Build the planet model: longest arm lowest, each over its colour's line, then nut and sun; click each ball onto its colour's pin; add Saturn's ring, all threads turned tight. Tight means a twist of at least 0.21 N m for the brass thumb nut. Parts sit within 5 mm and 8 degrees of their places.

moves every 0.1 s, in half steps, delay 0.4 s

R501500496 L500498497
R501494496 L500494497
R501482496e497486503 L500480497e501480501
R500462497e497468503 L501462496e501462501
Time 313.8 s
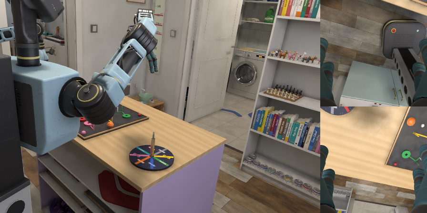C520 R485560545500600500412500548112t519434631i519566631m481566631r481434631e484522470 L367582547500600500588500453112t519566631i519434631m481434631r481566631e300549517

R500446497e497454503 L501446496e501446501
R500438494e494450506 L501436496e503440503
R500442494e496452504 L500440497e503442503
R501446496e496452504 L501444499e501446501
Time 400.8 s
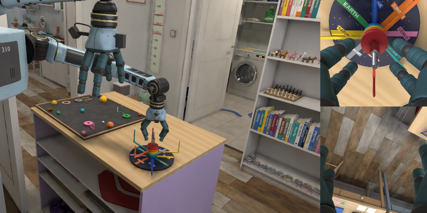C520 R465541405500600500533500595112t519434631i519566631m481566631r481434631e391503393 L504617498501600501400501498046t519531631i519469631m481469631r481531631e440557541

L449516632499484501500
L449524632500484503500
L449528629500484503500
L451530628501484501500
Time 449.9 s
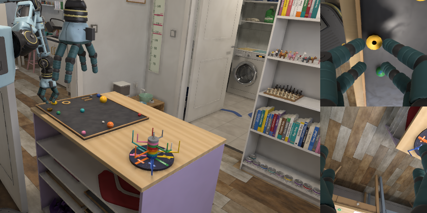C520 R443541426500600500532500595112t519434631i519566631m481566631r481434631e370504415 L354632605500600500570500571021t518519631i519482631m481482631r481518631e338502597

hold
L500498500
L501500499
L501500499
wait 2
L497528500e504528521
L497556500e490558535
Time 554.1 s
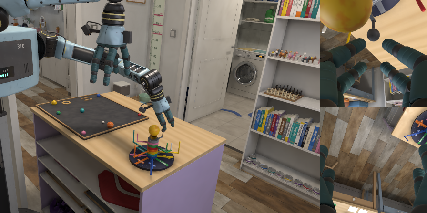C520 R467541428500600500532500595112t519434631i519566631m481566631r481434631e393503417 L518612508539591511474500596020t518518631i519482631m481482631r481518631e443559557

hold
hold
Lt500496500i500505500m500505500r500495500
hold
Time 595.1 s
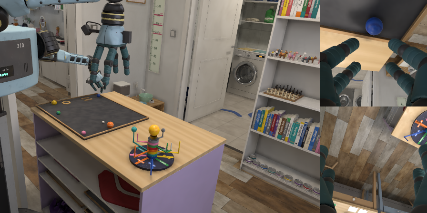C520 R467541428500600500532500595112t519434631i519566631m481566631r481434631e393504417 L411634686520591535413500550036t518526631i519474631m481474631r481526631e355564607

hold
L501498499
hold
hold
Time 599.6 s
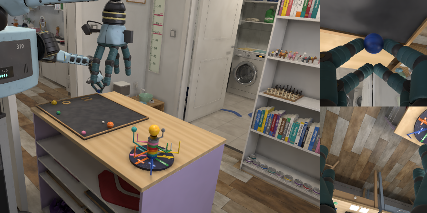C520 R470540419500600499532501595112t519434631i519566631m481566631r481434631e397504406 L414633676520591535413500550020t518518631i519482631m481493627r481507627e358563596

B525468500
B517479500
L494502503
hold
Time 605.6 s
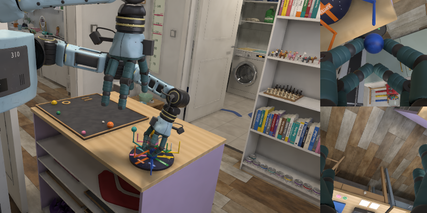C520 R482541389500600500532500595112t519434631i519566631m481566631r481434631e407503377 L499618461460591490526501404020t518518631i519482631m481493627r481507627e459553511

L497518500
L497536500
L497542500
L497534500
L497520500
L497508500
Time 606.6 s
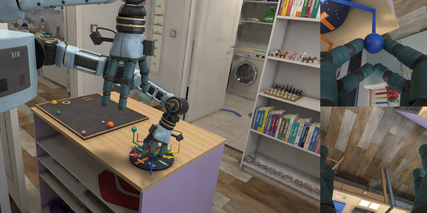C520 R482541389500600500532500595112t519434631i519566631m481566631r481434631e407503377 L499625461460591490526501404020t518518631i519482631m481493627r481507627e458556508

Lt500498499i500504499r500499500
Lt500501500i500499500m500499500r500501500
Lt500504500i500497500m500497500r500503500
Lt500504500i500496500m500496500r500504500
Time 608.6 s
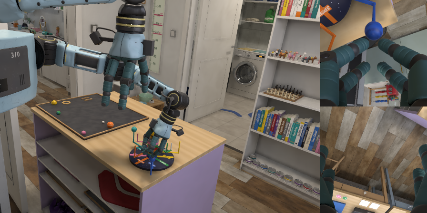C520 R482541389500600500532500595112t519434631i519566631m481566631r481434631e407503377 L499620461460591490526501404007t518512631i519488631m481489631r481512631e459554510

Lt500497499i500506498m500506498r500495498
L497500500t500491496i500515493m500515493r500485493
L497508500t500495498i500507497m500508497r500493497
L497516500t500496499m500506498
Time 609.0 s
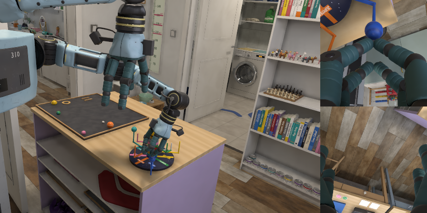C520 R482541389500600500532500595112t519434631i519566631m481566631r481434631e407503377 L499620461460591490526501404000t518506631i519493632m481494632r481507632e459554510

L496524499
L494530500t500494498i500510496m500510496r500491496
L496530501500500500500m500510495
hold
L496528501
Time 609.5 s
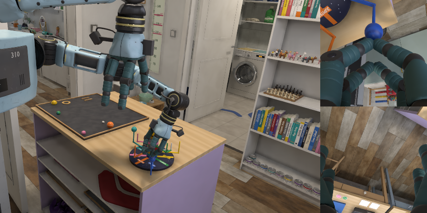C520 R481541389500600500532500595112t519434631i519566631m481566631r481434631e407503377 L499621461461591489527500404000t518506631i519493631m481494632r481506631e459554509

hold
hold
L496512501t501495498
L496498501m500509496
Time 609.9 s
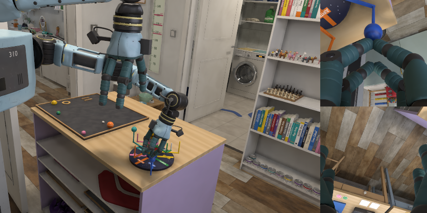C520 R480541388500600500532500595112t519434631i519566631m481566631r481434631e408504378 L499621461462592489527500404000t518505631i519492631m481495631r481506631e459554509

L496496501t501500499i500505498m500503498r500497498
L494496500t501510500i500494499m500492499r500507499
Lt500516501i500487500m500484500r500515500
Lt500515500i500486500m500485500
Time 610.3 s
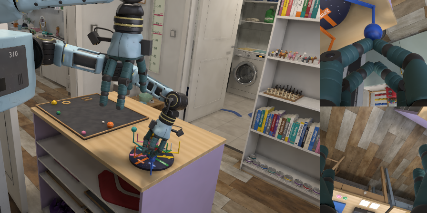C520 R481541388500600500532500595112t519434631i519566631m481566631r481434631e408504378 L499621461462592490527500404000t518505631i519492631m481495631r481506631e459554509

hold
Lr500505500
Lt500501500
L497502500
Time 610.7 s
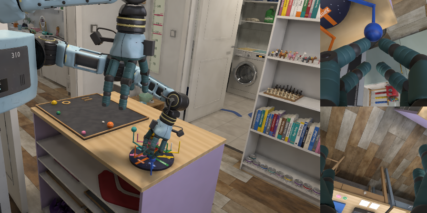C520 R482541389500600500532500595112t519434631i519566631m481566631r481434631e407503377 L499621461461591490527500404019t519519631i519483631m481483631r481517631e459554510

L496512501
L496524501
L496528501
L496524499
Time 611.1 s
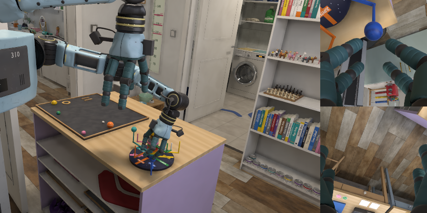C520 R482541389500600500532500595112t519434631i519566631m481566631r481434631e407503377 L499621461461591489527500404028t519522631i519478631m481478631r481522631e459554510

hold
L497504500
L497500500
Lt500495500i500505500m500505500r500495500
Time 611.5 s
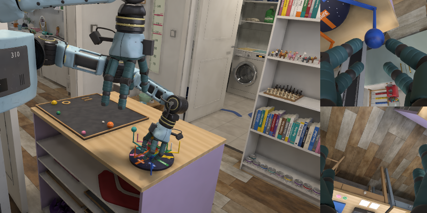C520 R482541389500600500532500595112t519434631i519566631m481566631r481434631e407503377 L499625461461591489527500404028t519522631i519478631m481478631r481522631e458556509

hold
Lm500505500r500495500
Lt500499500i500501500m500501500r500499500
Lt500497499i500506498m500505498r500495498
Lt500493498i500512496m500509496r500490496
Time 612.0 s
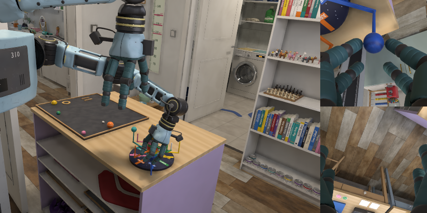C520 R482541389500600500532500595112t519434631i519566631m481566631r481434631e407503377 L499626461461591489527500404024t519520631i519480631m481480631r481520631e458557509

Lt500492497i500514495m500512495r500488495
L497496500
L497492500t500491497i500515495m500506498r500494498
hold
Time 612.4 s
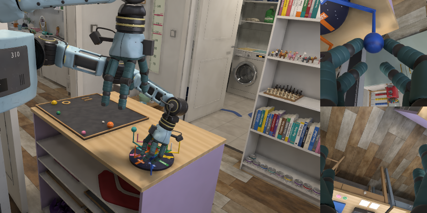C520 R482541389500600500532500595112t519434631i519566631m481566631r481434631e407503377 L499626461461591489527500404021t519518631i519481631m481486630r481514630e458557509

hold
hold
Lt500494498i500511496m500502499r500498499
Lt500498500i500504499m500501500r500499500
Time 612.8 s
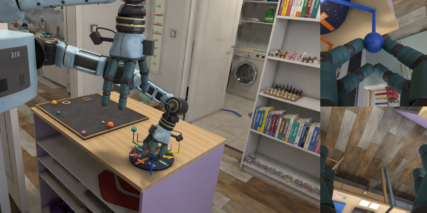C520 R482541389500600500532500595112t519434631i519566631m481566631r481434631e407503377 L499626461461591489526500404020t519517631i519482631m481493627r481507627e458556509

Lt500501500i500499500m500499500r500501500
Lt500503500i500497500m500497500r500503500
Lt500505499i500495499m500495500r500505500
Lt500506500i500495499m500488502r500512502
Lt500503501i500497500m500488503r500513503
Lt500501501i500499500m500489503r500511503
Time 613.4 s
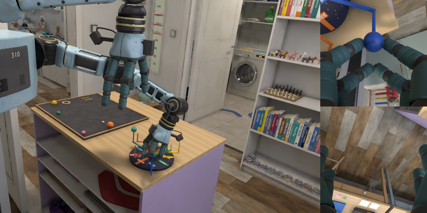C520 R482541389500600500532500595112t519434631i519566631m481566631r481434631e407503377 L499625461461591489527500404022t519519631i519480632m481492628r481507628e458556509

L496492501t500505500i500495500m500488502r500512502
L492460509499502499500t500507500i500493500m500489501r500511501
L483426523500504497500i500494500
L465420558497512492500m500495500
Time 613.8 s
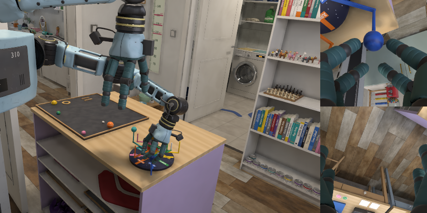C520 R482541389500600500532500595112t519434631i519566631m481566631r481434631e407503377 L499625461461591489527500404032t519524631i519476631m481482630r481518630e458556509

L446434595497518489500
L433456620494524486500
L428472628494526486500r500501500
L426488630494528486500
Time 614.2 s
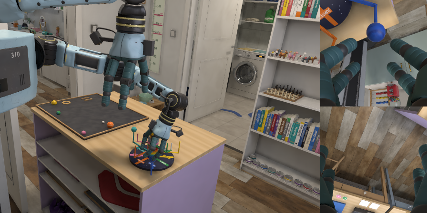C520 R482541388500600500532500595112t519434631i519566631m481566631r481434631e407503377 L498617463462592490525499403044t519530631i519470631m481471631r481529631e458551519

L426500630497528486500
L425512628498526487500
L426522627498526487500
L426530627498528487500
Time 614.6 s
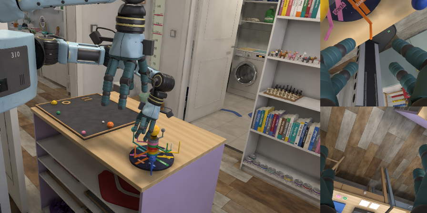C520 R481541389500600500532500595112t519434631i519566631m481566631r481434631e407504377 L487610485470595491510494401045t519531631i519469631m481469631r481531631e447547546

L429536627500528486500
L429542624500526486500
L431546622501526487500
L431548620501526487500e384484532
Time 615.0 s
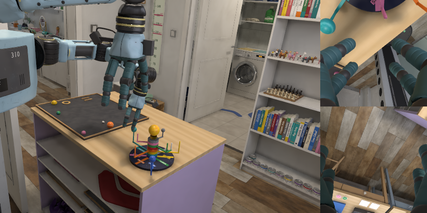C520 R482541389500600500532500595112t519434631i519566631m481566631r481434631e407504377 L474613508479597494493492401045t519531631i519469631m481469631r481531631e427545564

L432548621501526487500e390486521
L433548620501526487500e397484511
L431546620503526486500e402478503
L429544621503526486500e408478497
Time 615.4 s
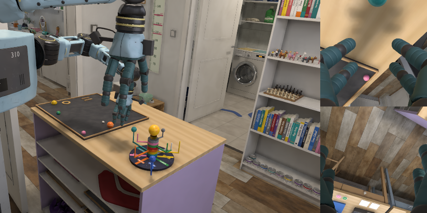C520 R481541389500600500532500595112t519434631i519566631m481566631r481434631e408504377 L462621531487599496476493403045t519531631i519469631m481469631r481531631e405542573

L433538614504526487500e421480492
L454524578504518490500
L476510538
hold
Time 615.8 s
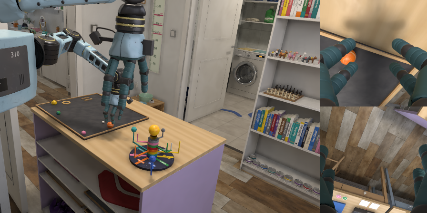C520 R481541389500600500532500595112t519434631i519566631m481566631r481434631e408504377 L451630553495600498460496409045t519531631i519469631m481469631r481531631e386538574

hold
hold
hold
hold
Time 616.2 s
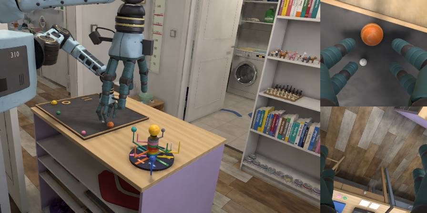C520 R481541389500600500532500595112t519434631i519566631m481566631r481434631e408504378 L443634567501600500451500413045t519531631i519469631m481469631r481531631e379537573

hold
hold
L501500496
hold
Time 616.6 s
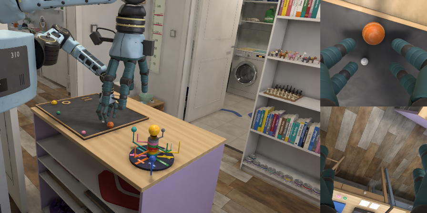C520 R481541389500600500532500595112t519434631i519566631m481566631r481434631e408504377 L443634567500600500451500413045t519531631i519469631m481469631r481531631e380537573

hold
hold
L497524500
L496548501
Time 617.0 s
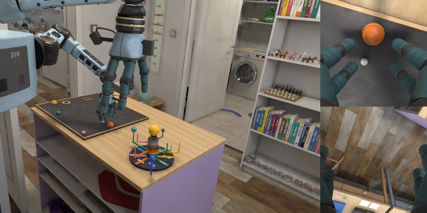C520 R481541389500600500532500595112t519434631i519566631m481566631r481434631e408504377 L444634566500600500451500413045t519531631i519469631m481469631r481531631e380537574

L496552501
L497536500
L497516500500500500500
L499506499
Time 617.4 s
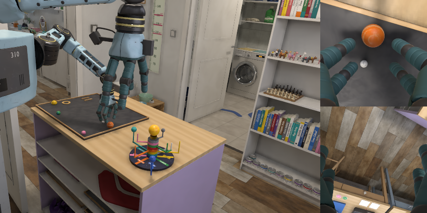C520 R481541389500600500532500595112t519434631i519566631m481566631r481434631e408504377 L444640566500600500451500413045t519531631i519469631m481469631r481531631e383537574

hold
hold
hold
Lt500488500i500512500m500512500r500488500
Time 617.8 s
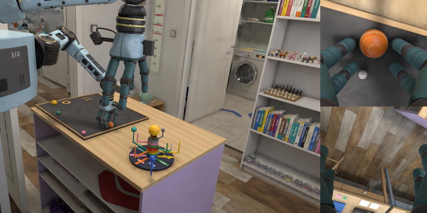C520 R482541389500600500532500595112t519434631i519566631m481566631r481434631e408504377 L444643567500600500451500413045t519531631i519469631m481469631r481531631e386538574

hold
Lt500487500i500512500m500512500r500488500
Lt500498499i500502499m500501500r500499500
Lt500496497i500508497m500503498r500497498
Lt500493497i500514495m500506497r500493497
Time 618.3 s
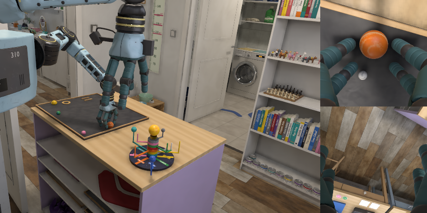C520 R482541389500600500532500595112t519434631i519566631m481566631r481434631e408504377 L444644567500600500451500413035t519525632i519474631m481474631r481526631e386539574

Lt500491497i500516495m500509496r500491496
Lt500490497m500508497r500492497
L496476499m500505499
L496438499r500498500e460492495
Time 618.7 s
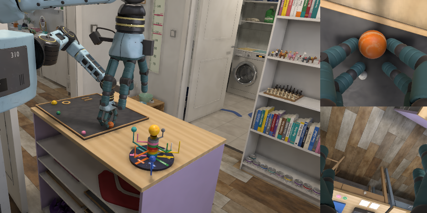C520 R481541389500600500532500595112t519434631i519566631m481566631r481434631e408504377 L444644567500600500451500413030t519522631i519476631m481482630r481518630e386539574

L497426497t500491498
L497448497
L499478499
hold
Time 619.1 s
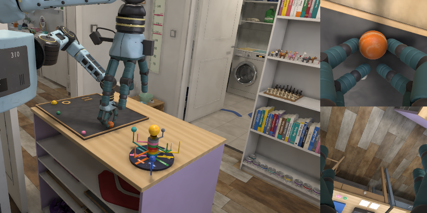C520 R482541389500600500532500595112t519434631i519566631m481566631r481434631e408504377 L444641567500600500451500413029t519522631i519476631m481489627r481511627e383538574

hold
hold
hold
hold
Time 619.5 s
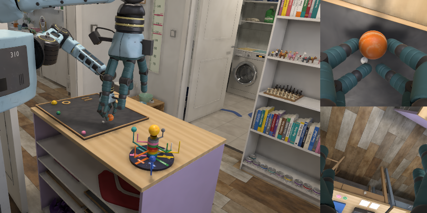C520 R481541389500600500532500595112t519434631i519566631m481566631r481434631e408504377 L444633566500600500451500413029t519522631i519476631m481490627r481511628e379537573

L518486453500508500500
L540474410500516500500
L555462378500522500500
L557458373500524500500e574524505
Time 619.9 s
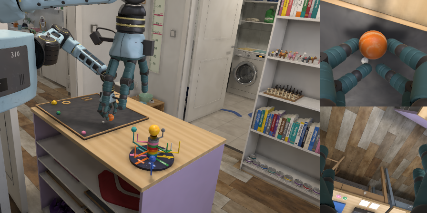C520 R481541389500600500532500595112t519434631i519566631m481566631r481434631e408504377 L444633566500600500451500413029t519522631i519476631m481490627r481511628e379537573

L555456372500524500500
L555456375499524499500
L555456375499524499500
L557458373499524499500
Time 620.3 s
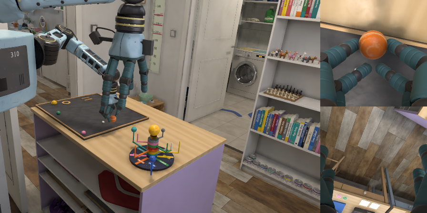C520 R482541389500600500532500595112t519434631i519566631m481566631r481434631e408504377 L451628551500600500442500418029t519522631i519476631m481490627r481511628e389538575

L555462372500522500500
L557466371500522500500
L557470371499524499500
L558476369499524499500e621512428
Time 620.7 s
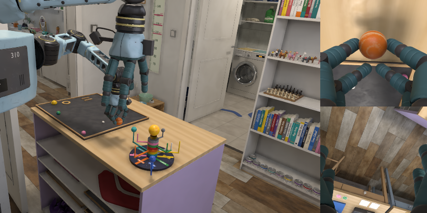C520 R481541389500600500532500595112t519434631i519566631m481566631r481434631e408504378 L462621528500600500431500428029t519522631i519476631m481490627r481511628e407543573

L558488369499524499500e616510412
L554496376499522499500e604506408
L536500415499516499500
L515500459
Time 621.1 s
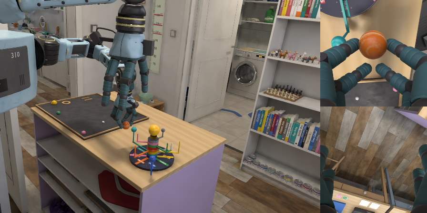C520 R482541389500600500532500595112t519434631i519566631m481566631r481434631e407504377 L472615505500600501421500439029t519522631i519476631m481490627r481511628e430546563

hold
hold
hold
hold
